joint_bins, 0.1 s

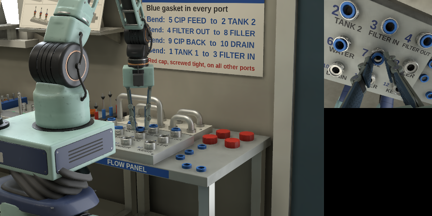R joints -1 28 10 120 -8 34 -18, 438 69 80, 0 0 -100, 57 -82 0, 27. Torso joints 356. Base. Camera -890 -911 527, 81 54 -24, 55 -83 -2

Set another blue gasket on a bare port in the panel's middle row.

128 129 128 128 128 127 128 1 128 128 128 128
